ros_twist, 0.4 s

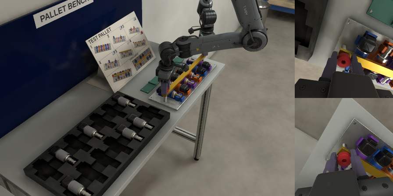R 65 -158 83, 0 -1 -100, -40 92 0, 31. L 228 242 84, 0 -1 -100, -15 -99 1, 31. Base. Camera 87 1380 948, 15 -77 -63, -98 -20 0

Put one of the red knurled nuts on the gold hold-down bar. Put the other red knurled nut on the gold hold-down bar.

right_twist: {linear: {x: -0.001, y: 0.002, z: -0.001}, angular: {x: 0.01, y: 0.00, z: -2.23}}
right_gripper: {position: 0.000}
left_twist: {linear: {x: -0.001, y: 0.001, z: -0.001}, angular: {x: 0.01, y: -0.02, z: -2.08}}
left_gripper: {position: 0.000}
cmd_vel: {linear: {x: 0.000, y: 0.000}, angular: {z: 0.000}}
